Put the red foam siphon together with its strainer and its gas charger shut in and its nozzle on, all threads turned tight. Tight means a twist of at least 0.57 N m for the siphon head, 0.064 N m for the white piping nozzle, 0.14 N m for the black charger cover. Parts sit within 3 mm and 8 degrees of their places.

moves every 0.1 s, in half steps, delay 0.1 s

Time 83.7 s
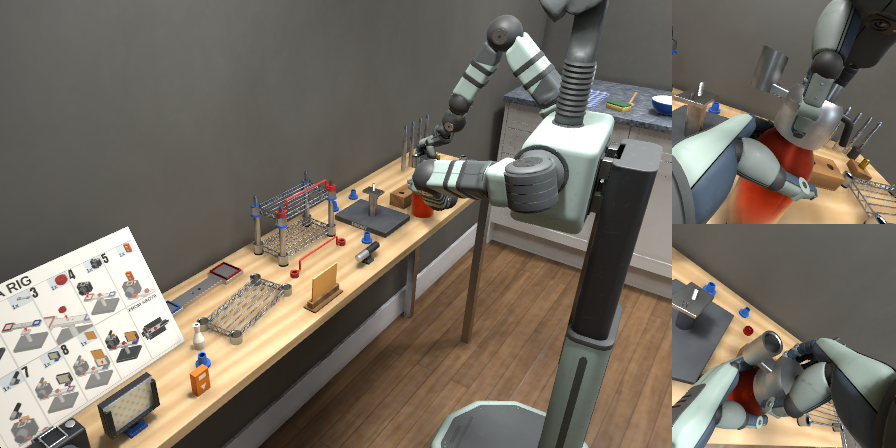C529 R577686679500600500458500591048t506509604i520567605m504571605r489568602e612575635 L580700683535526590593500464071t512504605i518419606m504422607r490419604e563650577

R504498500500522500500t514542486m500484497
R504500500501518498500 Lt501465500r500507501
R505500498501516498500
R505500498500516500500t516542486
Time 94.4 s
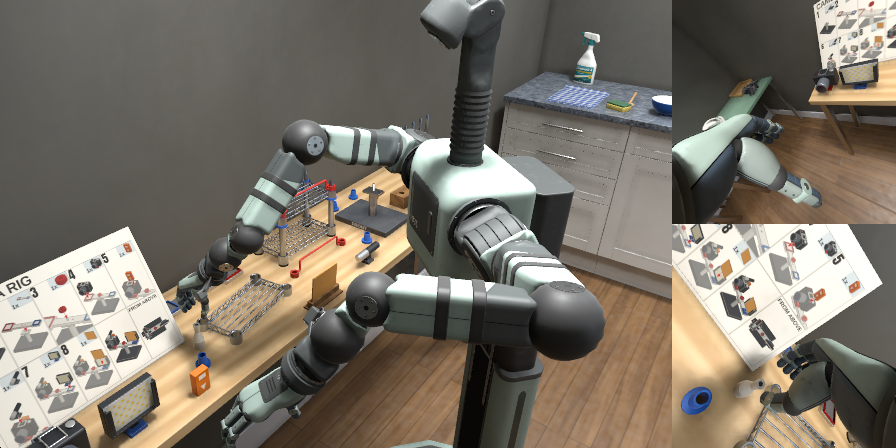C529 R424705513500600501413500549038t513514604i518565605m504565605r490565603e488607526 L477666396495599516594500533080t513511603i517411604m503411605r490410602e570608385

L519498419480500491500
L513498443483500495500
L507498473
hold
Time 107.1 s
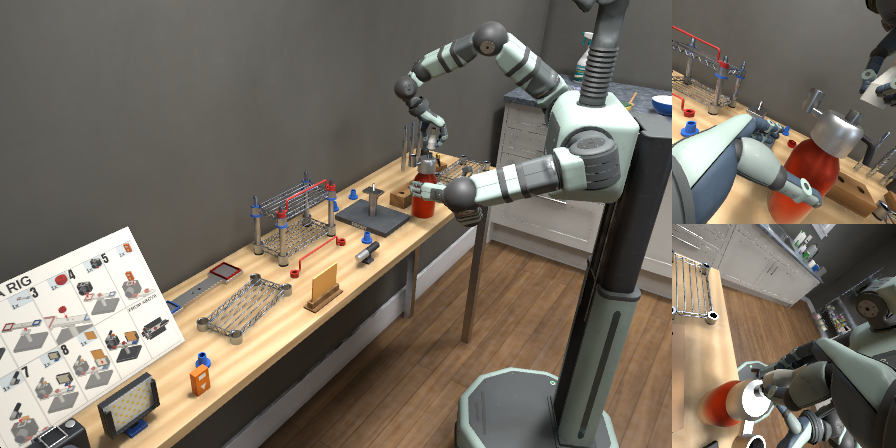C529 R581668682500600500600500496020t513523604i518554605m504555605r490550602e610582657 L579696665505526596600500495080t513511603i517411604m503411605r490410602e581655562

R503498497
R504498495
hold
hold
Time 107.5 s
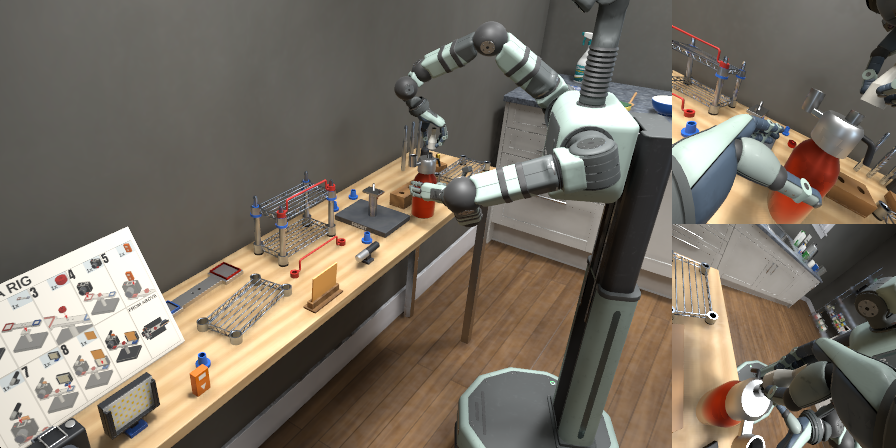C529 R581668682500600500600500495020t513523604i518554605m504555605r490550602e610582656 L579696665505526596600500495080t513511603i517411604m503411605r490410602e581655562

hold
L500502520
L499508539e513518525
L501512555
R503500499 L503514560
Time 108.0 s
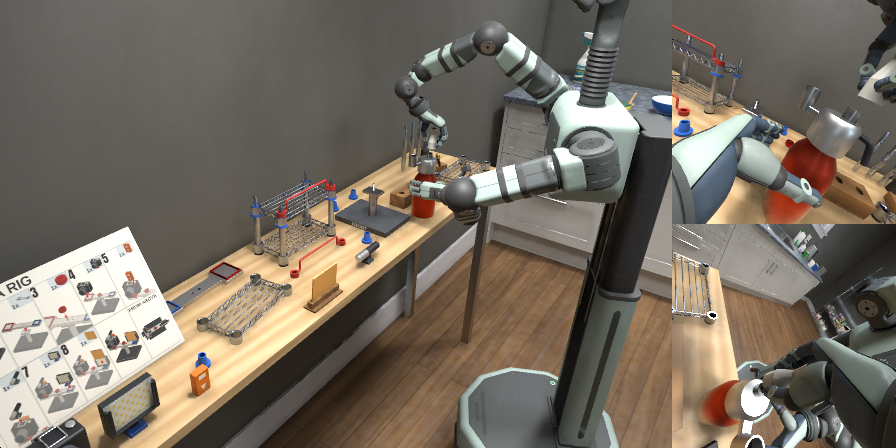C529 R581668682500600500600500495020t513523604i518554605m504555605r490550602e610582656 L578697669505526597600500495080t513511603i517411604m503411605r490410602e582657565

L503514560
L504514552t500499501i500502501m500502500r500502500
L504506532t500496501i500505501m500505500r500505500
Rt503518494i499489497m500493497 L502502512t500498501r500505500
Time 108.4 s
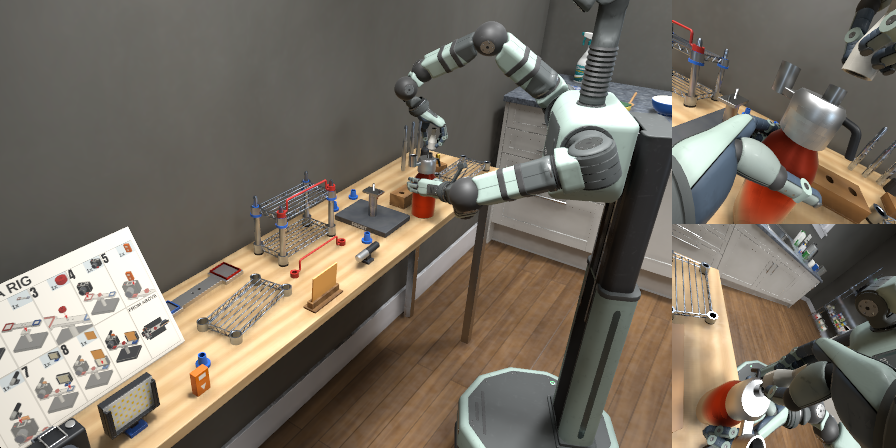C529 R581668682500600500600500495020t513523604i518554605m504555605r490550602e610582656 L579700683505526597600500495080t513511603i517412604m503412605r490411602e588661575

Lt499499501i500499500m500504500r500505500
Lm500504500r500505500
Lm500505500r500505500
Lr499500500
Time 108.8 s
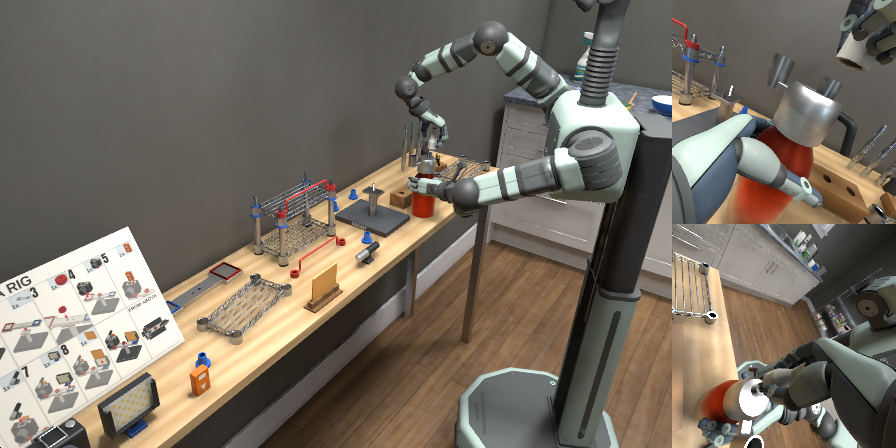C529 R581668682500600500600500495020t514523604i518555605m503555605r490550602e610582656 L579701684505526596600500495080t513512603i517411604m503417605r490417602e588661576

Lm500505500r500499500
Rt500517495 Lt499488504i500504502m500502500r500502500
L503500499t500471505i500514504m500506500r500505501
L503502499t500456502i499524504m500512499r500507501
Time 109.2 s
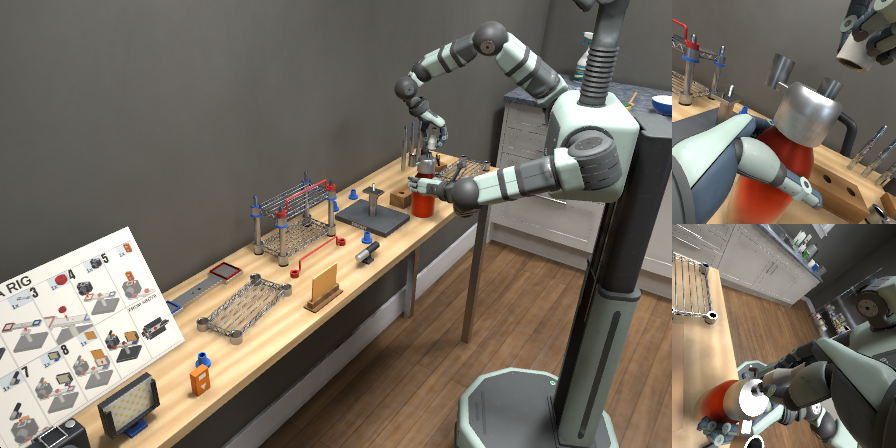C529 R581668682500600500600500495020t514523604i518555605m503555605r490550602e610582656 L579701684505526596600500495080t514510603i518411604m503419605r490417602e588661575

Lt500454500i499526504m500514499r500509501
Lt499457498i499526503m500514498r501509501
Li499524503
Li499523503m501513499
hold
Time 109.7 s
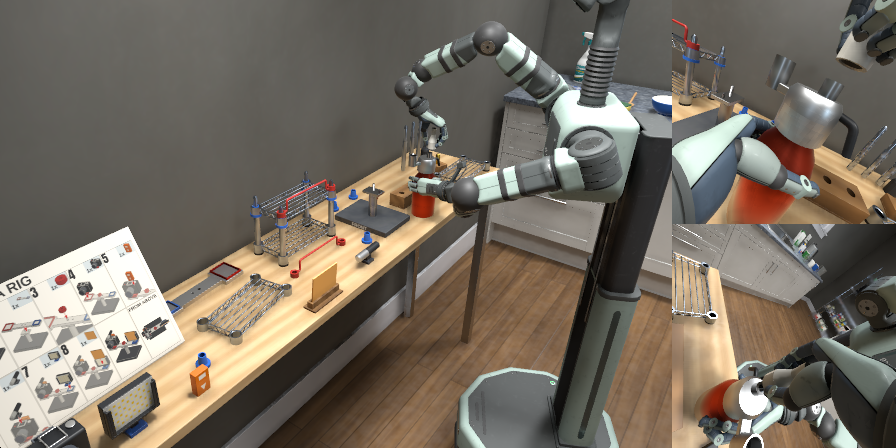C529 R581668682500600500600500495020t513523604i518555605m503555605r490550602e610582656 L579700684505526597600500495073t515504605i518415606m503422605r490419603e588661576

R501502498e491514507
R499506497
R496508498
R497508497 Lt497459499r500508500
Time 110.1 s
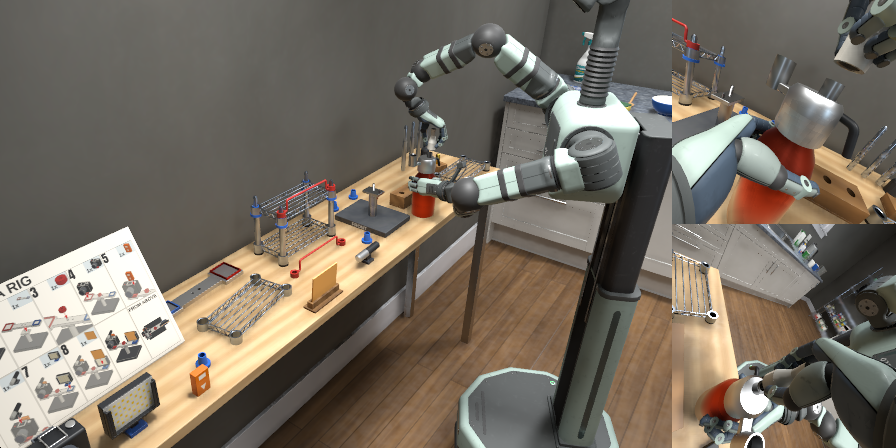C529 R581669682500600501600500495020t513523604i518555605m503555605r490550602e609584657 L579700684505526597600500495072t515503605i518415606m504422606r490419603e588661576

R499508497
R501510498e488516503
R501510498e488518503
R503508499e490516502
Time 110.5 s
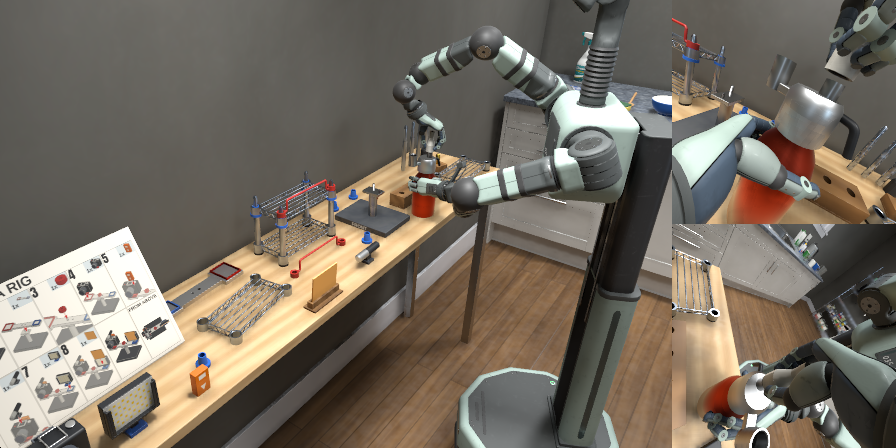C529 R580671682500600500600500495020t513523604i518555605m503555605r490550602e607586657 L579700684505526597600500495073t515505605i518416606m504422606r490420602e588661576

R503508499 L505504498
R503510499
R503510499
R503510497
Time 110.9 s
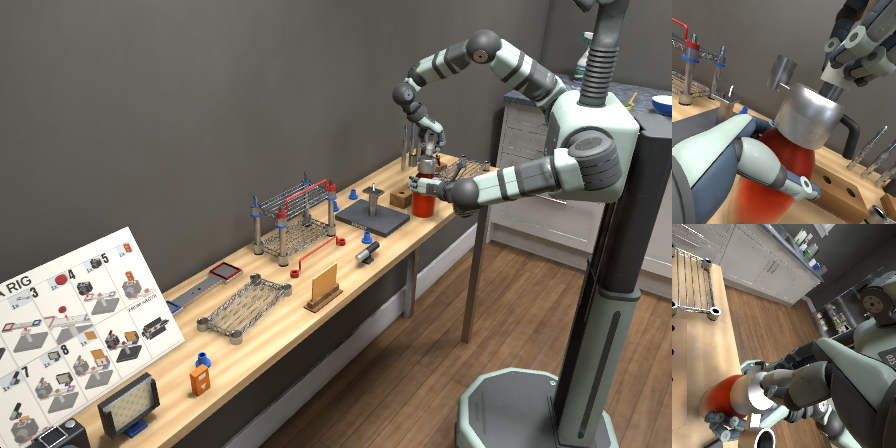C529 R580673682500600500600500495020t513523604i518555605m503555605r490550602e606588657 L579700684505526597600500495073t515505605i518416606m504422606r490420602e588661576

hold
R502498496 L501498498500500500500t497458499r501508500
hold
hold
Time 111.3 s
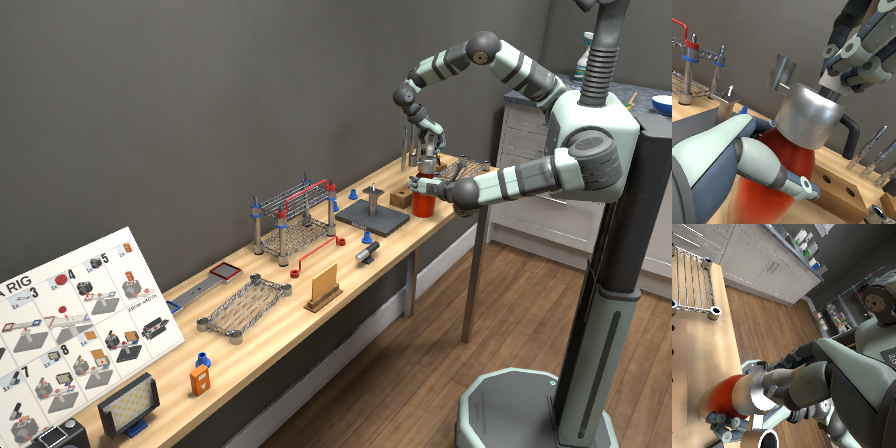C529 R580674682500600501600500495020t513522604i518555605m503555605r490550602e606588657 L579700684505526597600499495073t514505605i518416606m504422606r490420602e588661575

hold
hold
hold
R502500494500524500500 L503500497
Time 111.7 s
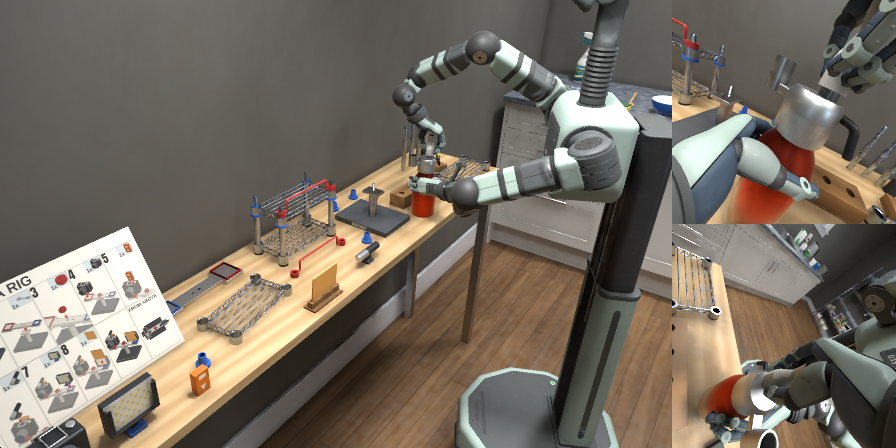C529 R580674682500600500600500495020t513522604i518555605m503555605r490550602e606588656 L578700684505526597600499495073t514505605i518416606m504422606r490420602e588661575

R502500496499552502500
R503500499499578502500
R504500500499596502500
R503500497499606502500t500518494m501494498
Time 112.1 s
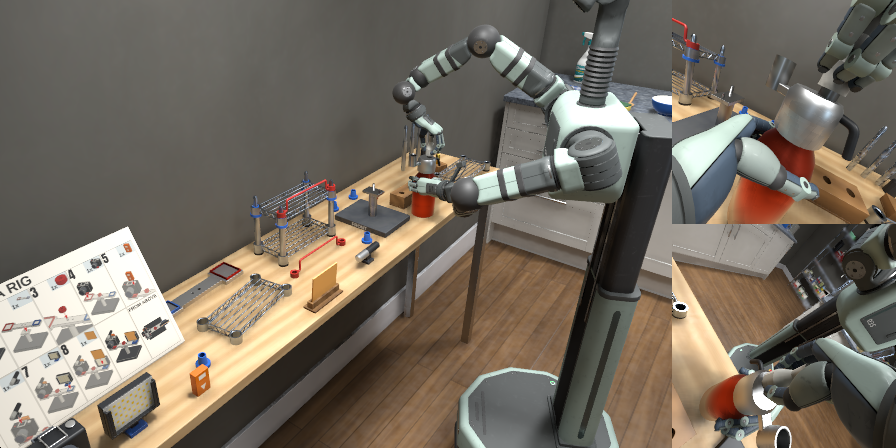C529 R580674682500600500584500446020t513522604i518554605m503555605r490550602e612586676 L578700684505526597600499495073t514505605i518416606m504422606r490420602e588661575

R503500497499606502500
R502500494499606502500
R502500494499606502500 Lt498459499i498521502r501509501
R502500494499606502500
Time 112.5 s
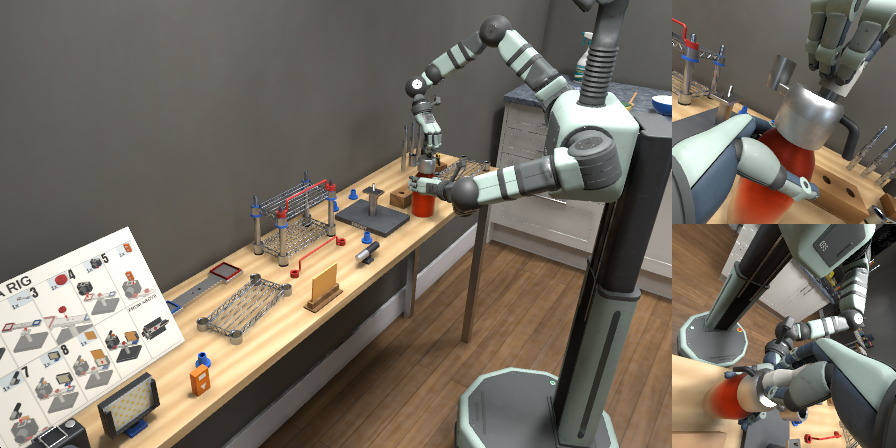C529 R580674681500600500521500402020t512522604i518554605m504555605r490550602e626581691 L579700684505526597600499495073t514505605i518416606m504422606r490420602e588661575

R502500496499604502500
R502500496500604500500e567474526
R501500498500606500500
R499500497499606502500
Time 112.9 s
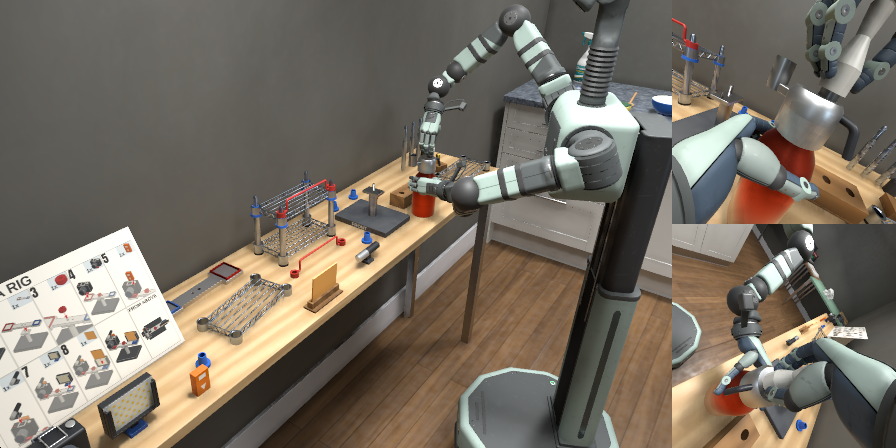C529 R580674681501600500446500416020t511522604i518554605m504555605r490550602e640575696 L579700684505526596600499495073t514505605i518416606m504423606r490420603e588661575

R499500497501606503500
R499500497502606501500t504518495
R499500497502604501500
R501500498501600503500
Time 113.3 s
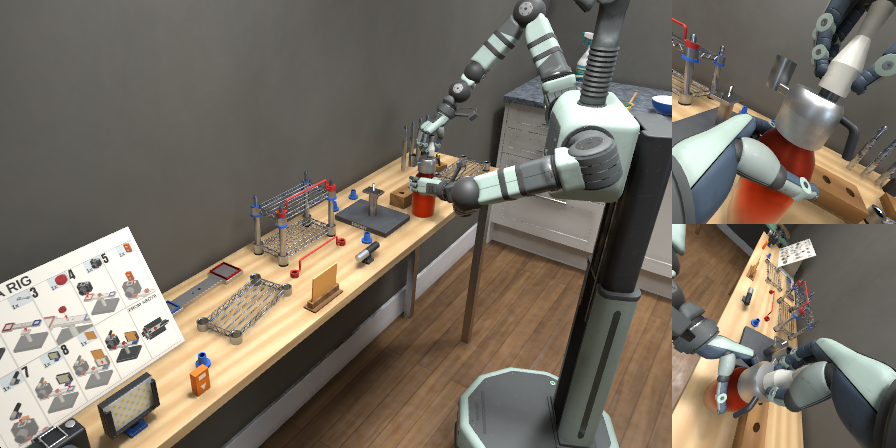C529 R580674681501600500402501478020t511522604i518554605m504555605r490550602e645568689 L579700684505526596600499495073t513505605i518416606m504423606r490420603e588661575

R501500498499596502500
R498500499499592502500
R499500497499590502500
R499500497499592502500
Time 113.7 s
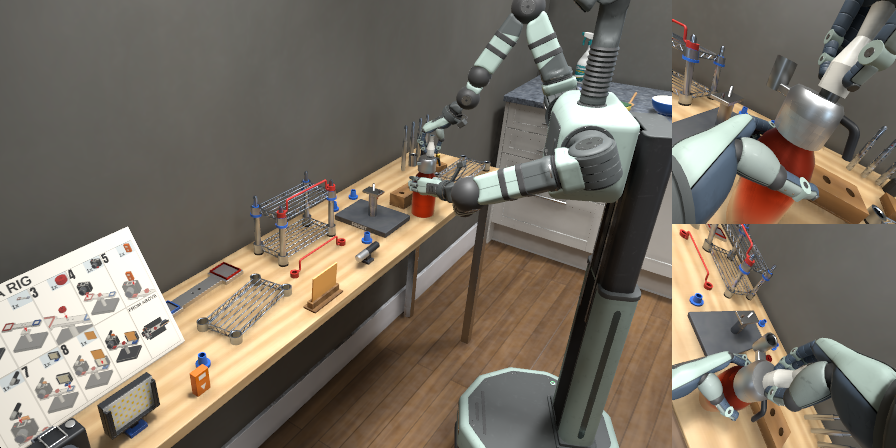C529 R580674681500600501407500537020t512522604i518554605m504555605r490550602e638564673 L579700684505526596600499495073t513505605i518416606m504423606r490420603e588661575

R501500498499596502500 Lt499460499i498520502r501508500
R501500498499600502500e460526411
R502500501498604504500e460530455
R502498501498608504500
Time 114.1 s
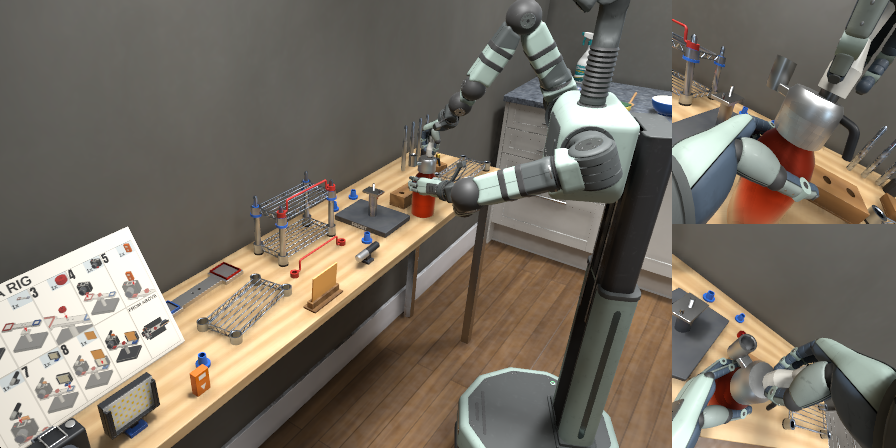C529 R580674681500600500462500593020t512522604i518554605m504555605r490550602e626567647 L579700684505526597600499495072t513505604i517416606m504423606r490420603e588661575

R502498501499608502500
R503500499499606502500
R503500497499606502500
R503500497497606501500
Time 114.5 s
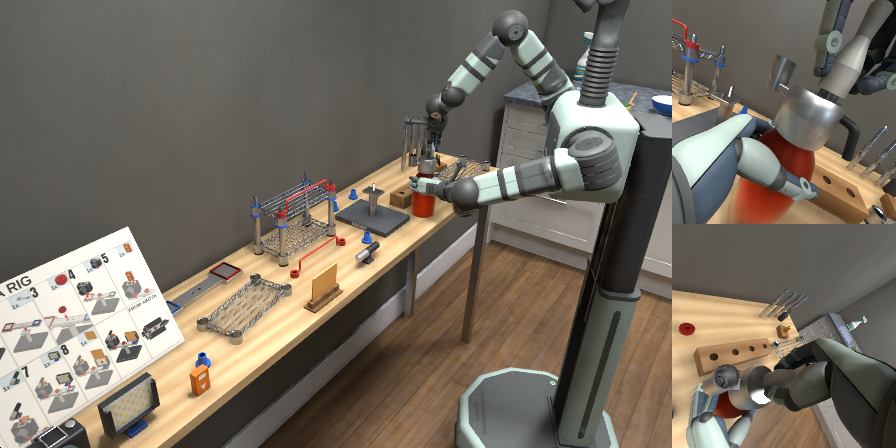C529 R579674682500600501539499592020t512523604i518554605m504555605r490550602e617575646 L579700684505526597600499495072t513505604i517416606m504423606r490420603e588661575

R503500497497606501500
R504500500497606501500t504518494
R504500500497606501500
R503500497497606501500
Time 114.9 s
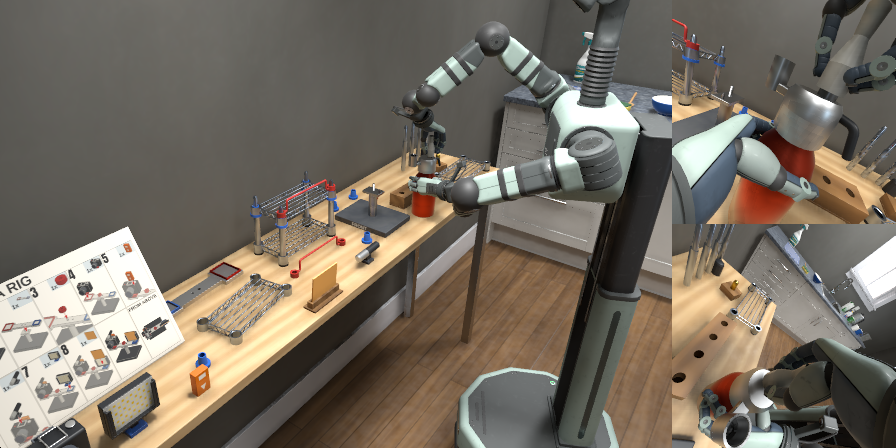C529 R580674682499600501589500546020t513523604i518554605m504555605r490550602e610582653 L579700684505526597600499495072t514505604i517416606m504423606r490420603e588661575

R503500497498606499500
R503500497498596499500t501512497i499492498m500496499
R503500497500566500500t500503500i500498500m500499500
R503500497500528500500t499499500i500500499m500501500
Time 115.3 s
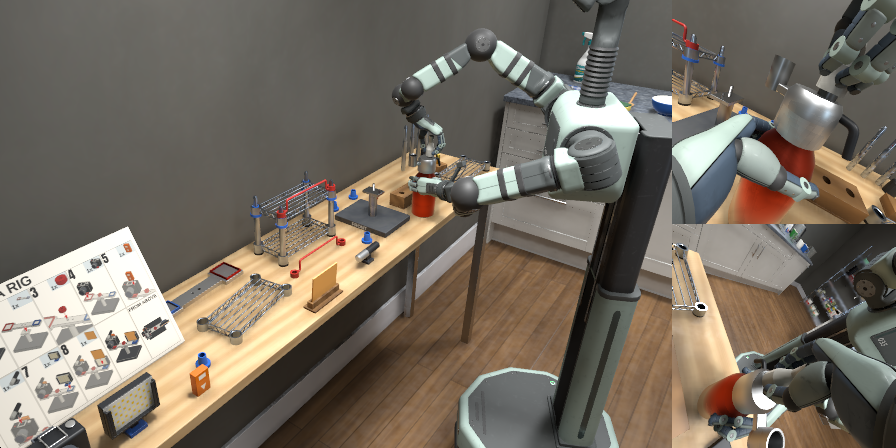C529 R580674682500600500596500471021t514522604i518555606m504556605r490550602e608590672 L579700684505526597600499495072t514505604i517416606m504423606r490420603e588661575

R502498494500484500500i500501500r500501500
R501500494502448501500t499500500m500501500r500502500
R501498494502416501500t499499500i500501500m500501500r500502500
R502498496502396501500t500496500i500503500m500504500r500504500 Lt498461499i499519502m500511499r501509501
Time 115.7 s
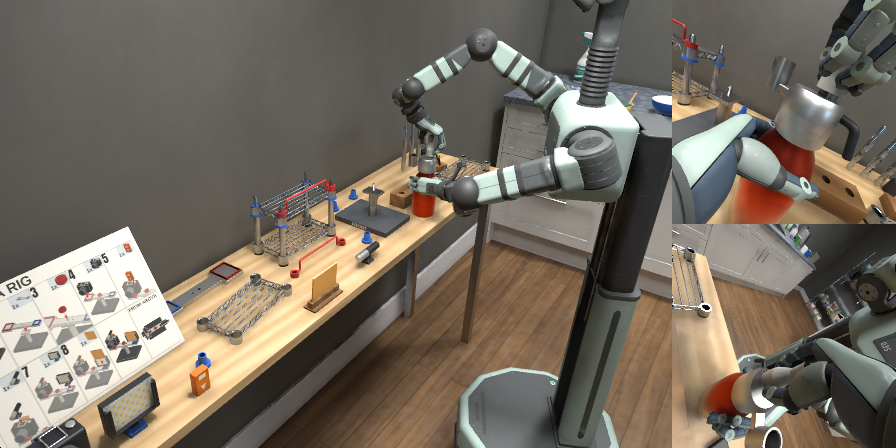C529 R580675682500600501600500493024t514521605i518558606m504557605r490551602e607589668 L579700684505526596600499495072t514505604i517416606m504423606r490420603e588661575

R503498499502388501500t500493500i500507499m500507500r500510500
R503498499503390499500t499494500i500508499m500507500r500513500
R503498499501390498500i500504500r500510500
R501498498501390498500m499502500 Li499519502r501507500
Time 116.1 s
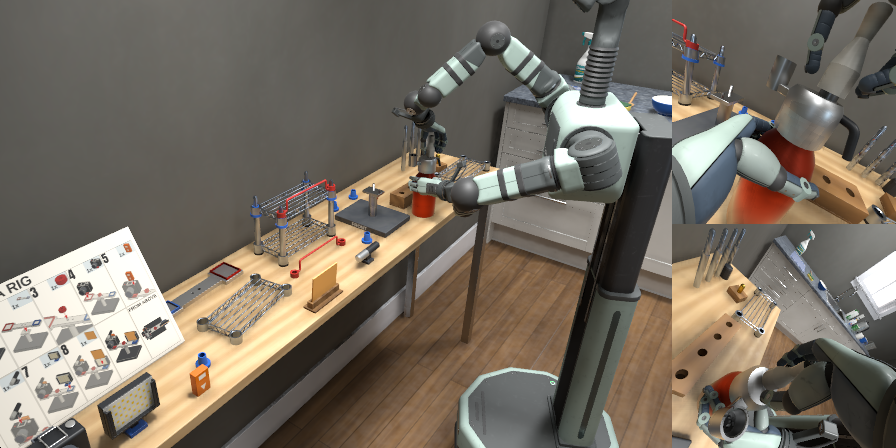C529 R580674682500600501573500568037t513515605i518565605m504564605r490563603e611581652 L579700684505526596600499495072t514505604i517417606m503423606r490421603e588661576

R501498498502390501500
R501498498502390501500e541462496
R501498498501390498500
R500498500501390498500e540468534 Lr500508501
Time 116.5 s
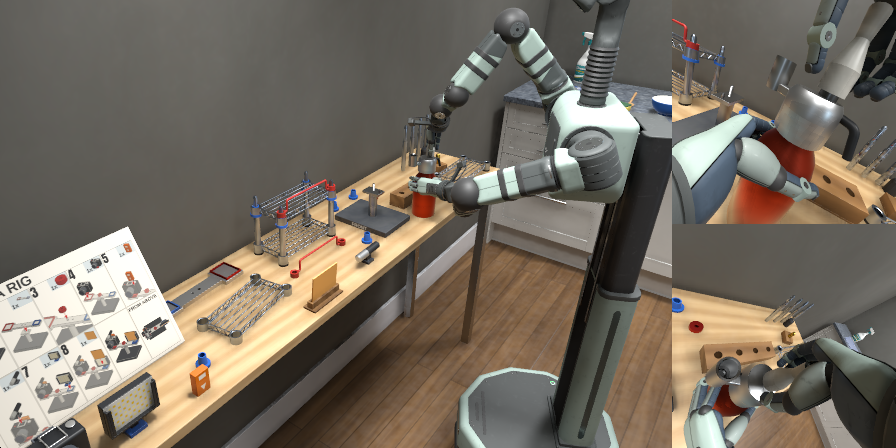C529 R580674681501600500490500600039t513514605i518565605m503565605r490565602e623570647 L579700684505526597600499495072t514505604i517417606m503423606r490420603e588661575

R502500501500390500500
R503500499500392500500
R503498499502400501500
R503498499502406501500
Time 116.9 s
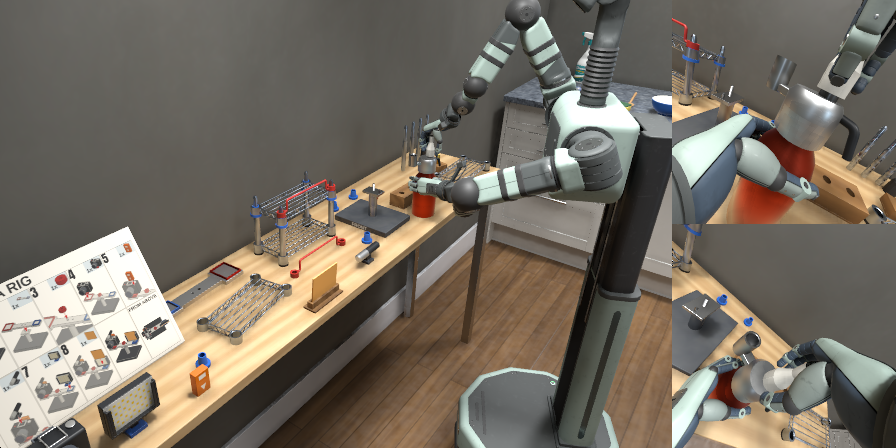C529 R580674681500600500423500564039t513514605i518565605m503565605r490565602e632564663 L579700684505526597600499495072t514505604i517417606m503423606r490420603e588661575

R503500499500410500500e553508627
R502500501501410498500e548516607
R503498499503408499500e536520578
R502498496503400499500
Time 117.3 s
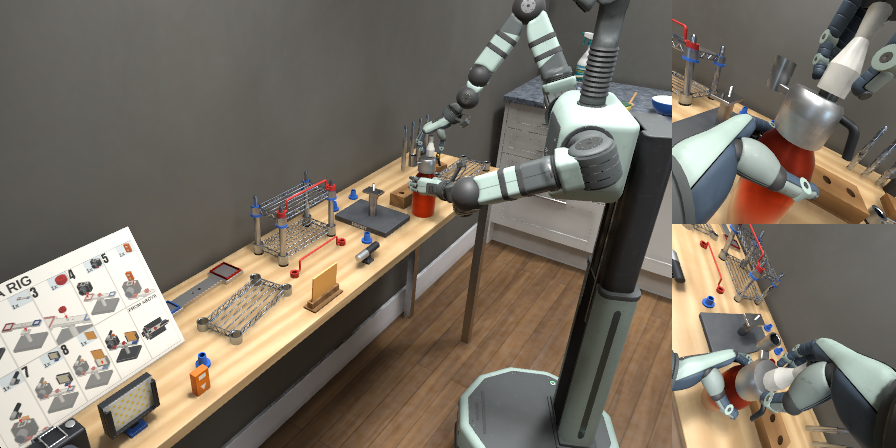C529 R580675681501600500401501512039t513514605i518565605m503565605r490565602e641565681 L579700684505526596600499495072t514505604i517417606m503423606r490420603e588661575

R502496496502390501500
R503498499500386500500
R504498500500388500500
R503498497501388498500
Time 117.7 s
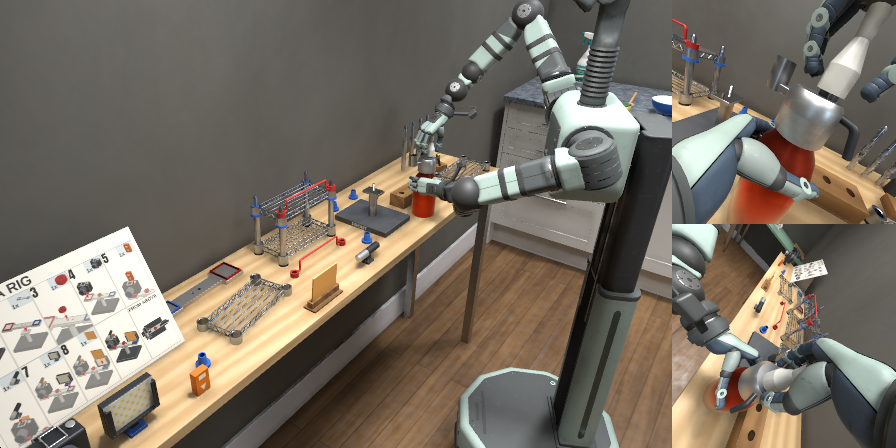C529 R580674681500600500429500430039t513514605i518565605m503565605r490565602e644574697 L579700684505526596600499495072t514505604i517417606m503423606r490420603e588661575

R502498496501388498500 L502500496
R503500497501390498500
R503500497501390498500
R503498497501390498500
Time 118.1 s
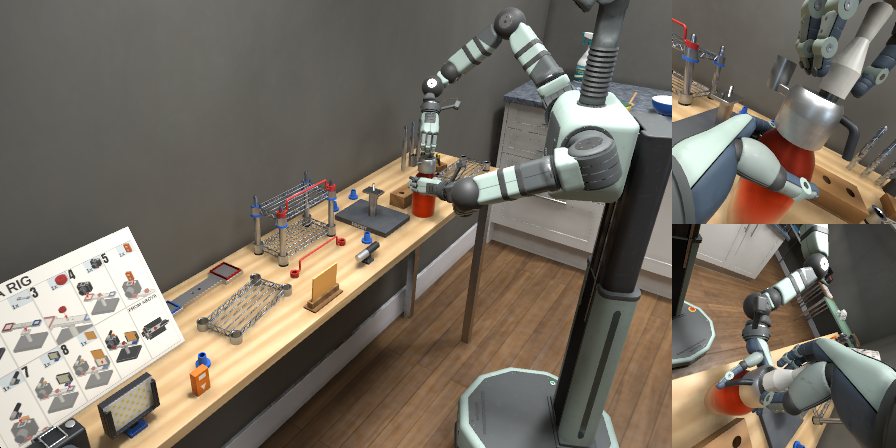C529 R580675682500600500503500400039t513514605i518565605m503565605r490565602e629580694 L579700684505526596600499495072t514505604i517417606m503423606r490420603e588661575

R503498497501390498500
R503498497501390498500
R503498497501390498500
R503498497503390499500
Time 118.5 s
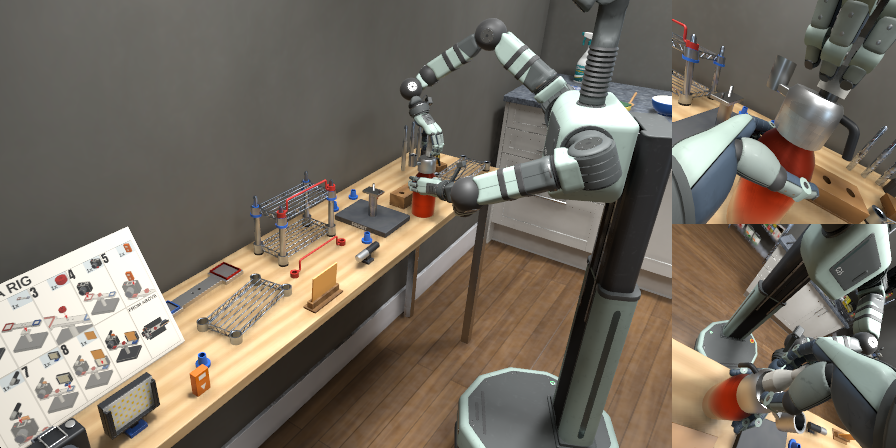C529 R580674682500600500575500434039t513514605i518565605m503565605r490565602e614585680 L579700684505526596600499495072t514505604i517417606m503423606r490420603e588661575

R502500496502396501500t500503500i500497500m500498500r500497500
R502498496500414500500t500506500i500495500m500495500r500495500 Lt498462500i499518503m500511500
R501498498501440498500i500495500r500495500
R503498499501470498500t500505500i500495500m500495500r500494500
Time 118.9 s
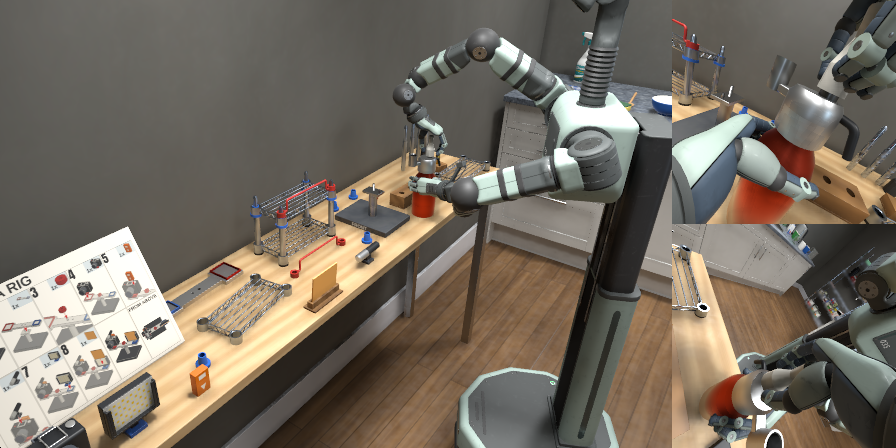C529 R580674682500600500599500487032t513517605i518561605m503562605r490562603e607587662 L579700684505526597600499495072t514505604i517418606m503423607r490420603e588661575

R503500499500490500500t500504500i500495500m500495500r500494500
Rt500504500i500495500m500495500r500494500
Rt500499500i500494500m500495500r500494500
Ri500498500m500495500r500494500
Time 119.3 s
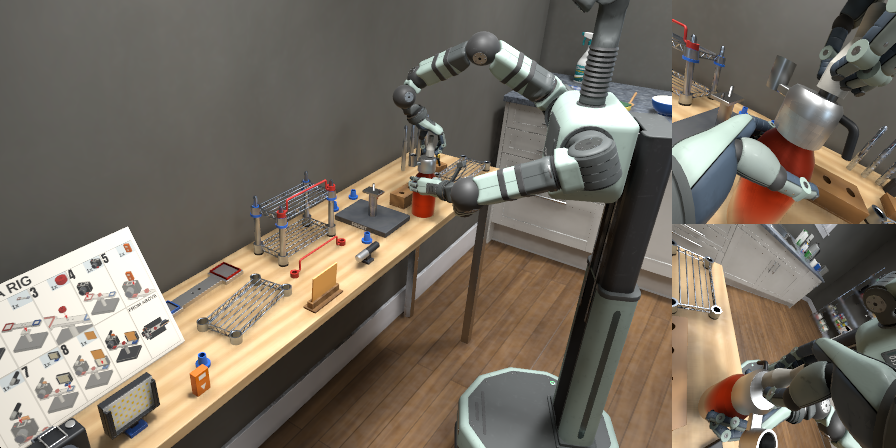C529 R580674682500600500600500496023t513521605i518556606m503556605r490555603e606588656 L579700684505526596600499495072t514505605i517418606m503423607r490420603e588661575

R503498497500502500500i500500499m500495500r500494500
R503500499500518500500t500507499i500496499m500499500
R501500498500542500500t501514497i499491498m500498498
R503500499499570502500t501516496i499490498m501497498
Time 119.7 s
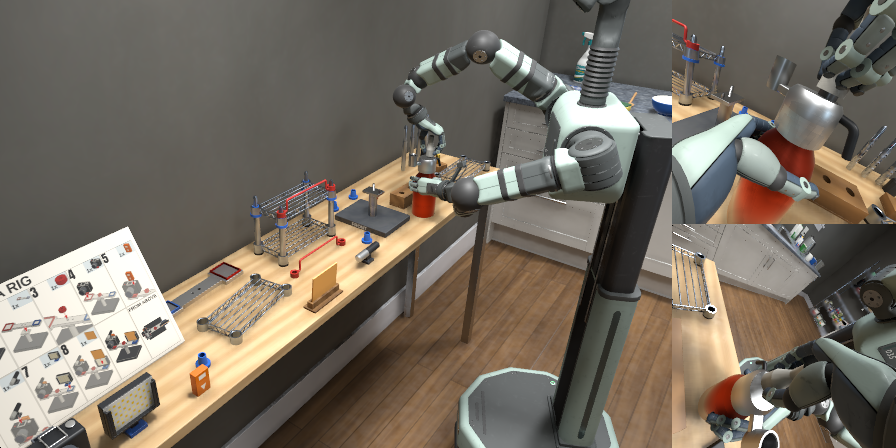C529 R580674682500600500598500482021t512521605i518555606m503554606r490548603e607588663 L579700684505526596600499495072t513505605i517418606m503423607r490420603e588661575

R503500497499592502500m501496498
R503498497499602502500i499490497m500495498
R504498495499606502500t502515496m500495498
R505500493499606502500t502517495i500489496
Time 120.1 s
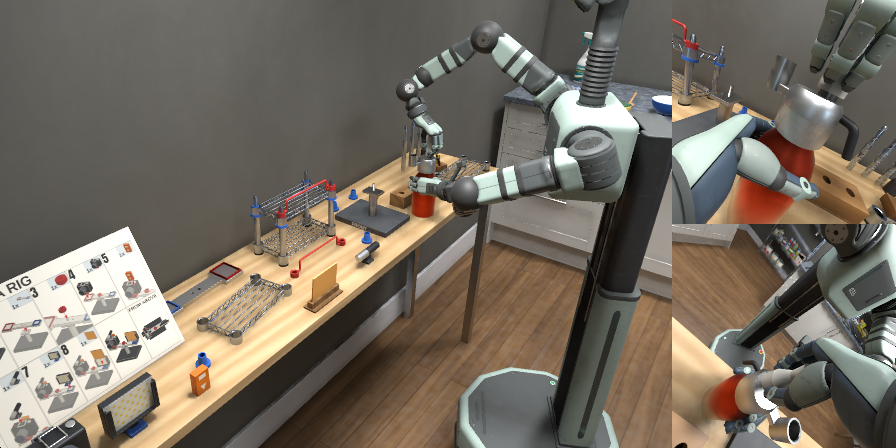C529 R580675682500600500561501421020t512521605i517554605m503553605r490548603e617584684 L579700684505526596600499495072t514505605i517418606m503423607r490420603e588661575

R503498493500606500500t503519494i500489496m501495498e566480565
R502498494500606500500t503521493i500488496m501494498
R502500496499604502500
R502500496499604502500m500494498
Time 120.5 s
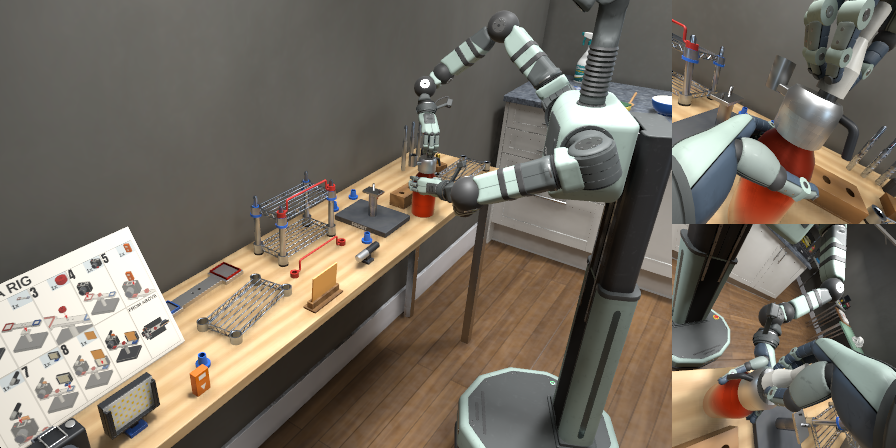C529 R580675681500600500488500401019t512522604i519554605m504553605r490548603e632579695 L579700684505526596600500495072t513505605i517418606m503423607r490420603e588661575

R502500496499606502500t503520494
R502500496500606500500
R499500497502606501500
R499500497502606501500
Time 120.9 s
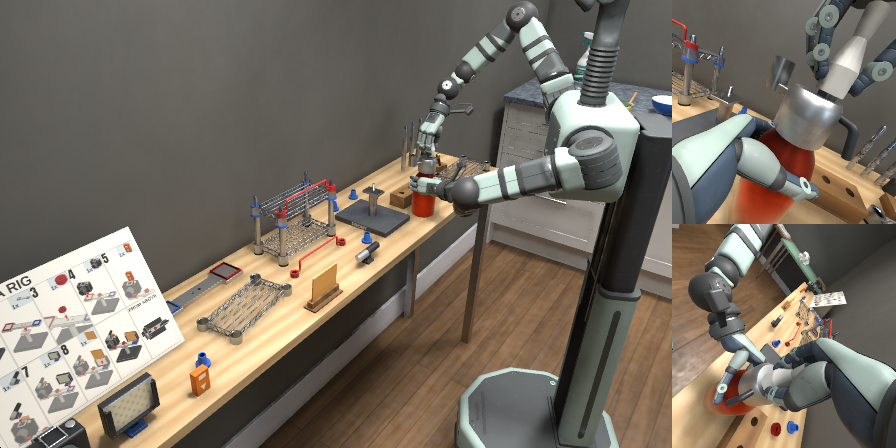C529 R580675681500600500421500438019t512522604i519554605m503553605r490548603e644573696 L579700684505526597600500495072t513504605i517418606m503423607r490420603e588661575

R501500498501606503500
R500500500501602503500
R498500499502596501500
R498500499500592500500t505520494i498487496
